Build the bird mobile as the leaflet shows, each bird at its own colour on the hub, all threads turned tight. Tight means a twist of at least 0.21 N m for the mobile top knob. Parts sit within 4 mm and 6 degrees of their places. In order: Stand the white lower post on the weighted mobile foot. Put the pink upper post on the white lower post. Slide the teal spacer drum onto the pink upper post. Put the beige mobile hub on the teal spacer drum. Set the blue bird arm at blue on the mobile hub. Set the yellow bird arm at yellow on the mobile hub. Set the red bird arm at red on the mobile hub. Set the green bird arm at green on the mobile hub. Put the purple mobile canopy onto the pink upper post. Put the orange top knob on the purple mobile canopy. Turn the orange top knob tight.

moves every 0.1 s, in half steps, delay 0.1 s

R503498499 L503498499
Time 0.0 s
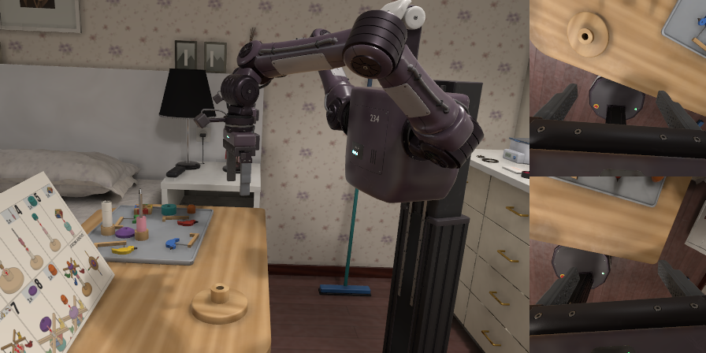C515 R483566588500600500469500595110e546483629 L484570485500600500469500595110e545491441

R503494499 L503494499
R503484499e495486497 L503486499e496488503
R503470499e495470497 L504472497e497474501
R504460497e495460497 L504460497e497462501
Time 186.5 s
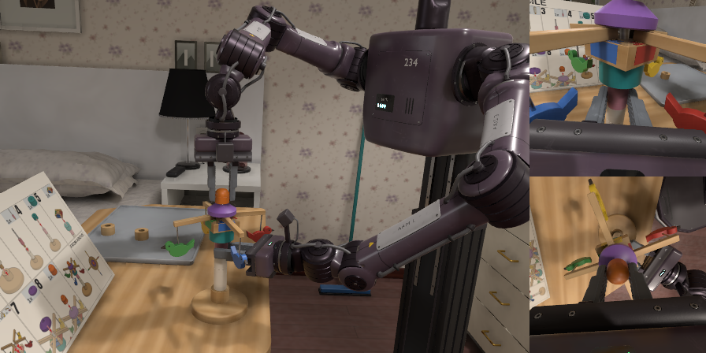C515 R477569458500600500598500520029e497479528 L476597459407509535535500593027e586541400

R501502503500612500500e503500495
R501502503498612499500e501504494
R504502502498614499500e499508493
R504502502501614498500e502504492
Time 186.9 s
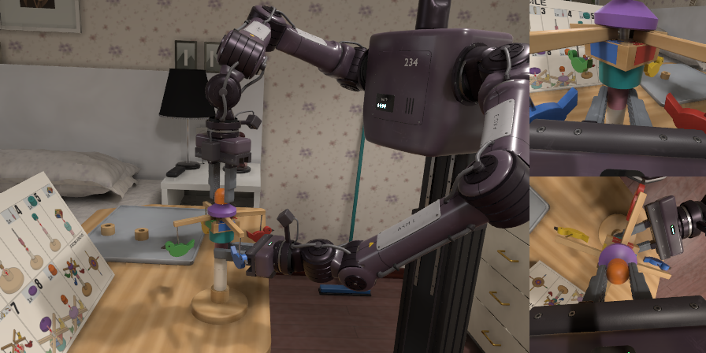C515 R477569458500600500572500430029e497479528 L476597459407509535535500593027e585541400

R501502503499612497500e501504494
R501502503498614499500e500506496
R504502502500614500500e502502496
R504502502500612500500e500506496
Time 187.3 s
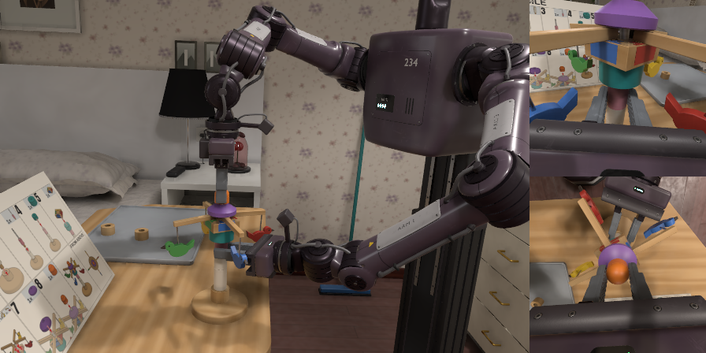C515 R477569458500600500494500400029e497479528 L476597459407509535535500594027e585541400

R501502503498612499500e498508495
R501502503498614499500e500504496
R503502504498614499500e501502494
R504502502500612500500e501506494
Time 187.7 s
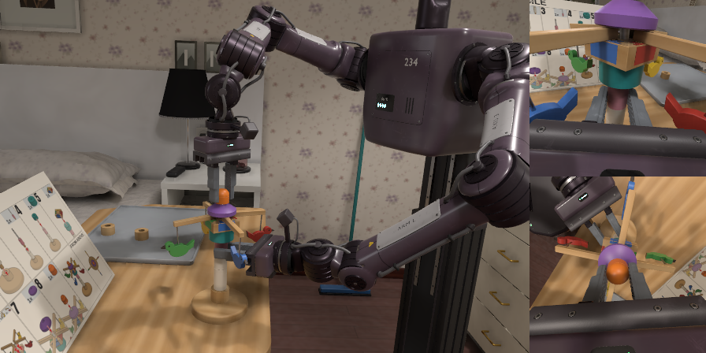C515 R477569458500600500420500440029e497479528 L476597459407509535535500594027e585541400

R502502501500612500500e501506494
R502502501499614497500e500506496
R503502504498614499500e500504496
R503502504500612500500e502502496
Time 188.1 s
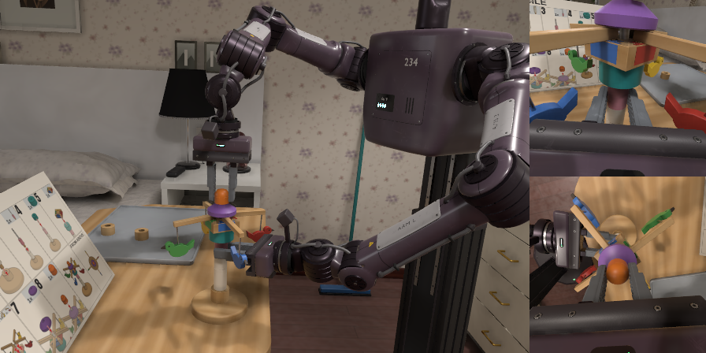C515 R477569458500600500402500521029e497479528 L476597459407509535535499594027e585541400

R503502504499612497500e498510495
R504502502499614497500
R504502502501606498510
R503502504500564500509
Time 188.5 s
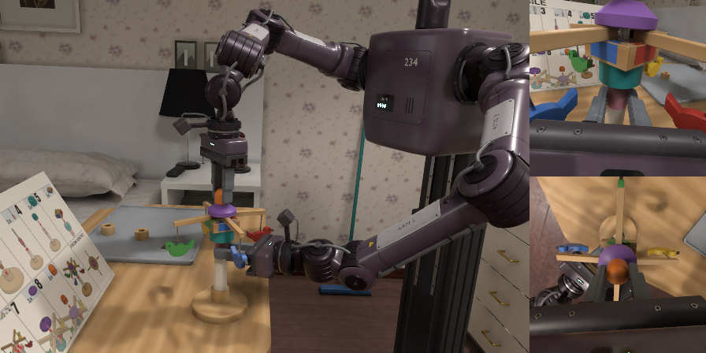C515 R478569458500600500452500588029e496481529 L476597459407509535535500593027e585541400

R503502504498522499500
hold
R504500502498492499500
R502498501500450500500e508486488
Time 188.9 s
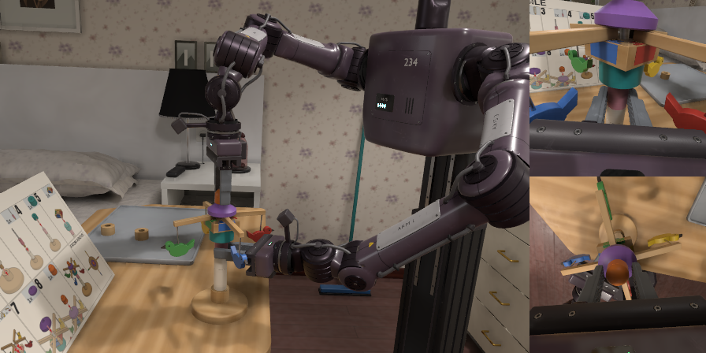C515 R478570458500600499468501595038e495483529 L476597459407509535535500593027e586541400

R501498503500406500500
R502498501499388502500
R501498503499384502500e513476487
R501498503500382500500
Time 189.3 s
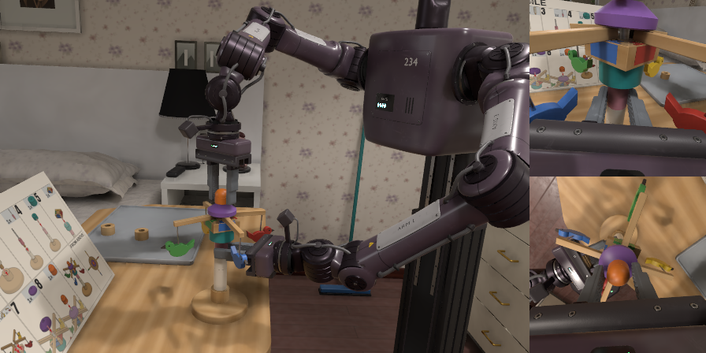C515 R478570458500600499415501553038e496479528 L476597459407509535535500593027e585541400

R503498504500382500500e519470485
R504498502499384502500
R501498503499384502500
R501498503500384500500
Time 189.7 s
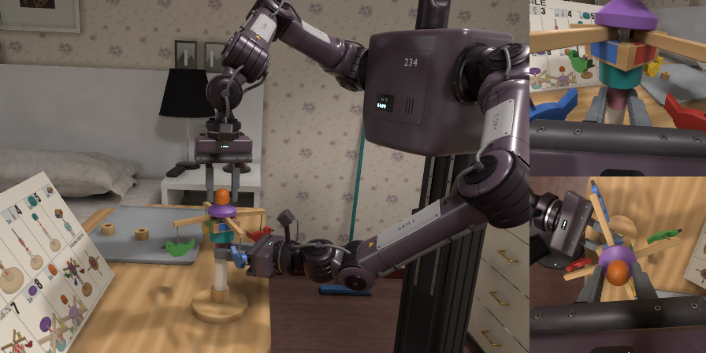C515 R478570458500600500405500467038e500472527 L476597459407509535535500593027e586541400

R501498503500384500500e506496492
R503498504497384501500e499504497
R503500504497384501500e497506496
R501500503499384502500e501504494
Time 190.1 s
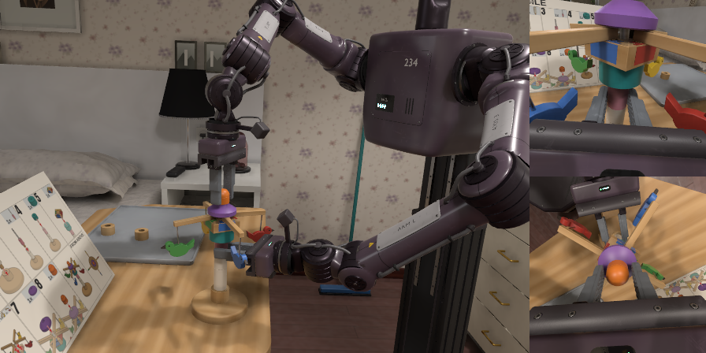C515 R478570458500600499466500406038e502470526 L476597459407509535535500593027e585541400

R501500503499384502500e500504496
R503498504500382500500e499506493
R503498504500382500500e498508495
R501498503499384502500e501504494
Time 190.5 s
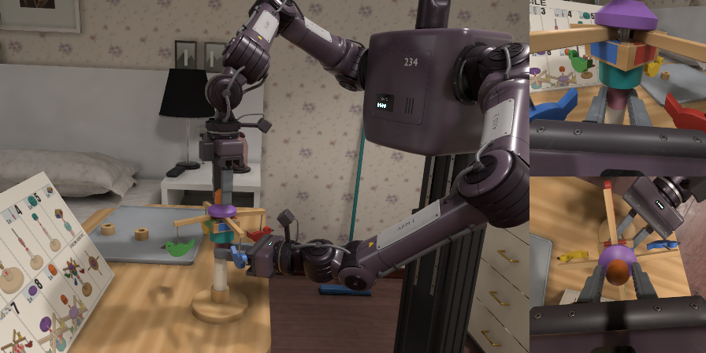C515 R477570458501600500552499414038e502470526 L476597459407509535536500593027e585541400

R501498503499384502500e504502493
R504498502500382500500e503504490
R504500502500382500500e501504494
R501498503499384502500e500504496
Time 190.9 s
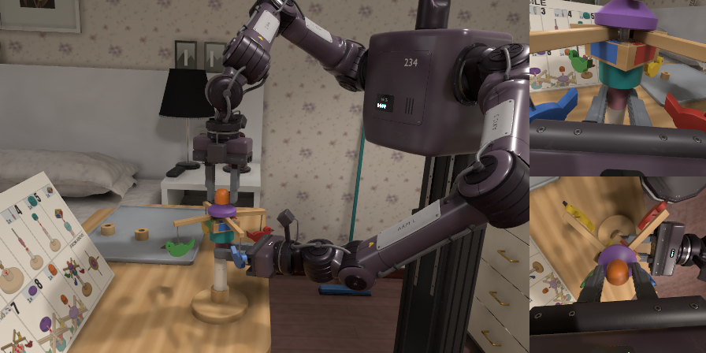C515 R478570458500600500599500486038e502470525 L476597459407509535535500593027e586541400

R501498503499384502500e499506497
R503498504500382500500e498508495
R503500504500384500500
R501500503500384500500
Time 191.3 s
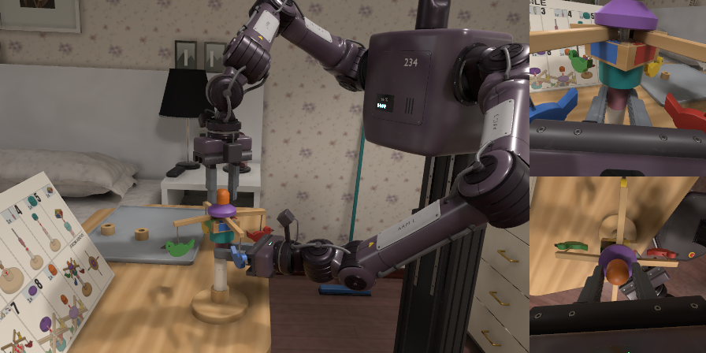C515 R478570458500600500573500568038e502470526 L476597459407509535535500593027e586541400

R502498501500390500486
R501496503500432500500
R503498504
hold
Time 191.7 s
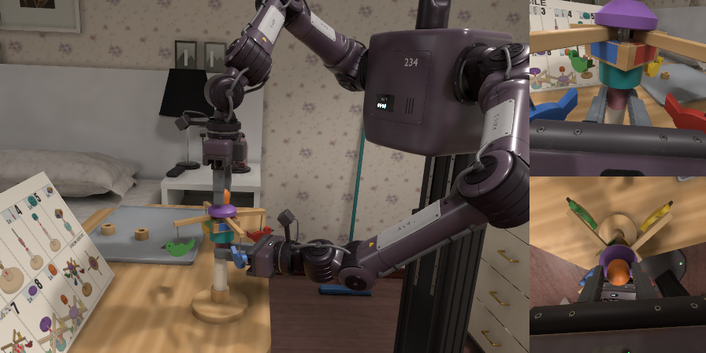C515 R478570458500600500518500598038e506465523 L476597459407509535536500593027e585541400

hold
R501498503
hold
R501498503500500500492
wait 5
R501496503
hold
hold
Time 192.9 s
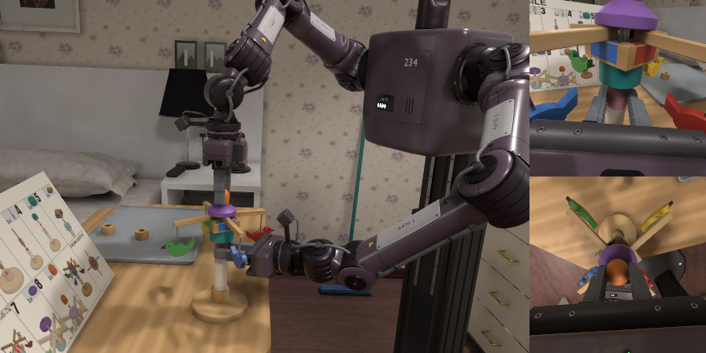C515 R478570458501600500518500598029e506465523 L476597459407509535535500593027e585541400

R503496504500548500500
R504498502500594500500e470542514
R501498503500610500500
R500498504500612500500
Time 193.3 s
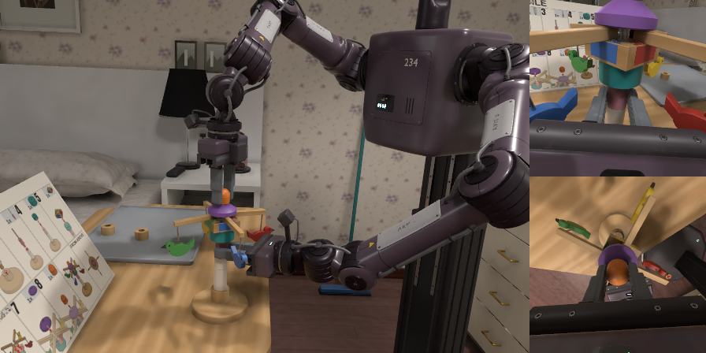C515 R478570458500600500560500580029e503469525 L476597459407509535536500593027e586541400

R501498503500612500500
R503498504500612500500
R503496504500612500500e488528501
R503498504500614500500
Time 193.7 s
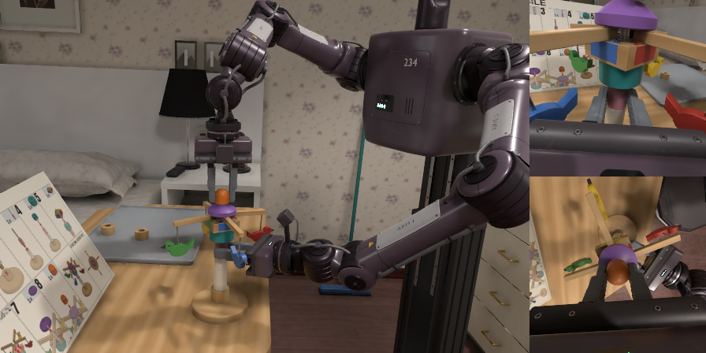C515 R477570458500600500600500507029e498476527 L476597459407509536536500593027e586541400

R503498504501614498500e495520497
R503498504499612497500e500506496
R504496502499612497500e501504494
R505496503501612498500e502504492
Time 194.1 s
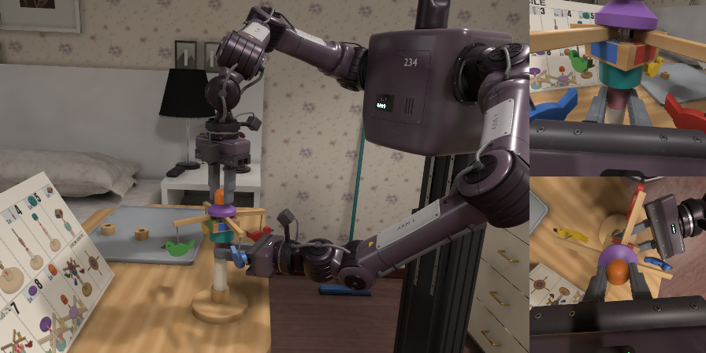C515 R477570458500600500578500437029e497479528 L476597459407509535536500593027e585541400

R504498502500612500500e504500493
R504498502500612500500e502502496
R504496502498612499500e500504496
R504498502498614499500e501502494
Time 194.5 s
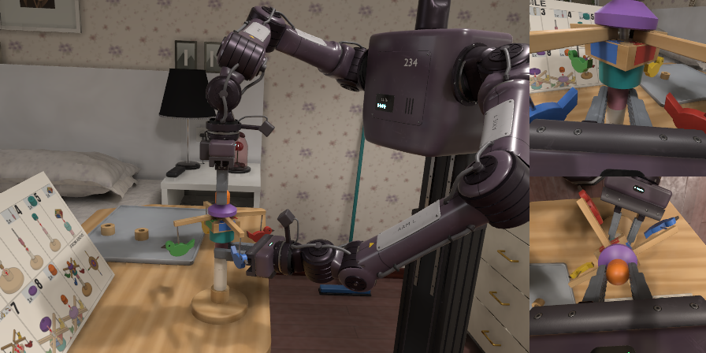C515 R477570458500600500493500400029e497479528 L476597459407508535536500593027e586541400

R504498502499612497500e501504494
R504496502499612497500e501504494
R504496502498612499500e500504496
R504498502500612500500e500506496
